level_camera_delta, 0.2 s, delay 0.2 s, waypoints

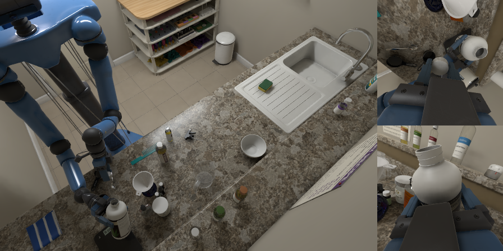R -371 1041 143, 90 -2 -44, -39 -48 -78, 89. L -431 964 316, 4 89 -46, 19 -46 -87, 41. Base. Camera 1215, -4 86 52, 100 4 0

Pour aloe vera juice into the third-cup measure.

R509505495500498500495 L548478423498455533495 B500500500
